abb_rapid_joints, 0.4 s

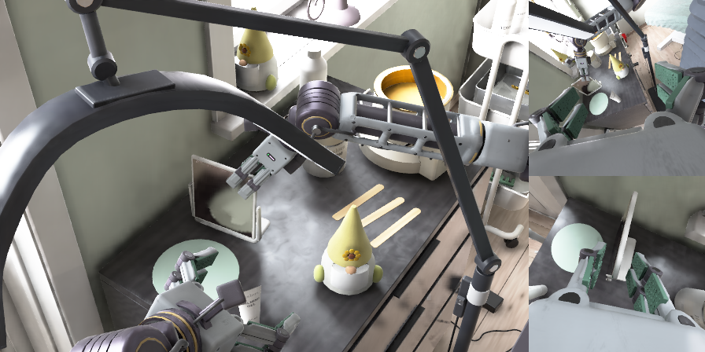R joints 48 30 -44 81 -138 69 26, 770 -189 166, 54 16 -83, 15 -98 -9, 45. L joints 26 27 5 119 -86 104 -51, 486 174 402, 8 -85 -51, -98 4 -22, 112. Torso joints 392. Camera 161 559 1064, 44 -58 -68, -80 -59 -2
T_ROB_R: MoveAbsJ [48.4,30.1,-44.1,81.1,-138.4,68.9,25.8], vmax, fine, tool0;
T_ROB_R: g_MoveTo 45.3;
T_ROB_L: MoveAbsJ [25.8,26.6,5.0,119.0,-86.4,103.7,-50.5], vmax, fine, tool0;
T_ROB_L: g_MoveTo 112.0;
Set_torso [392.5];

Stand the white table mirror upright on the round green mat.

T_ROB_R: MoveAbsJ [47.9,28.1,-45.2,76.6,-139.9,64.9,25.3], vmax, fine, tool0;
T_ROB_L: MoveAbsJ [25.8,26.6,5.1,119.0,-86.4,103.7,-50.5], vmax, fine, tool0;
